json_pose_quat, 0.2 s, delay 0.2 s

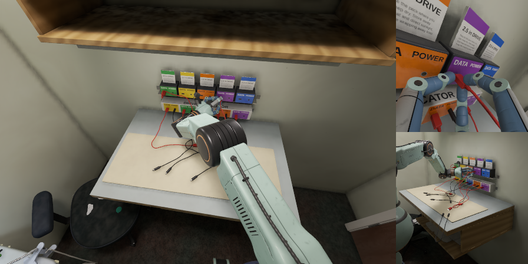R 714 206 1021, 79 -62 4, -61 -79 -5, 14, tips 0 -21 147, 11 5 144, -10 6 144. Base. Head 8 50. Camera 43 221 1555, 64 9 -76, 14 -99 0
{"arm": {"position": [0.714, 0.206, 1.021], "rotation": [0.218, 0.649, -0.242, 0.687], "gripper": 0.014, "thumb": [0.000, -0.021, 0.147], "index": [0.011, 0.005, 0.144], "middle": [-0.010, 0.006, 0.144]}, "base": [0.000, 0.000, 0.000], "head": [0.141, 0.871]}

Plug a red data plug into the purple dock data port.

{"arm": {"position": [0.722, 0.206, 1.020], "rotation": [0.238, 0.644, -0.217, 0.694], "gripper": 0.010, "thumb": [0.000, -0.022, 0.147], "index": [-0.009, -0.003, 0.133], "middle": [0.009, -0.003, 0.132]}}
